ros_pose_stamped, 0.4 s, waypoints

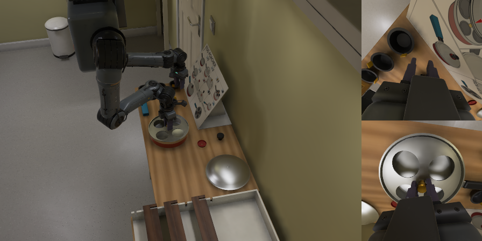R 272 -43 72, 0 0 -100, -28 96 0, 25. L 398 276 69, 0 0 -100, 64 -77 0, 30. Base. Camera 65 -1380 1428, 14 70 -70, 98 -21 -1
right_pose: {position: {x: 0.2716, y: -0.0426, z: 0.0716}, orientation: {x: 0.140, y: -0.990, z: 0.002, w: 0.000}}
right_gripper: {position: 0.0249}
left_pose: {position: {x: 0.3976, y: 0.2757, z: 0.0689}, orientation: {x: -0.941, y: -0.338, z: -0.001, w: 0.002}}
left_gripper: {position: 0.0301}
base: {forward: 0.0000, left: 0.0000, turn_left: 0.000}

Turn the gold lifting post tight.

right_pose: {position: {x: 0.2718, y: -0.0421, z: 0.0709}, orientation: {x: 0.141, y: -0.990, z: 0.001, w: 0.000}}
right_gripper: {position: 0.0419}
left_pose: {position: {x: 0.3976, y: 0.2760, z: 0.0688}, orientation: {x: -0.941, y: -0.338, z: -0.001, w: 0.002}}
base: {forward: -0.0001, left: -0.0002, turn_left: 0.000}
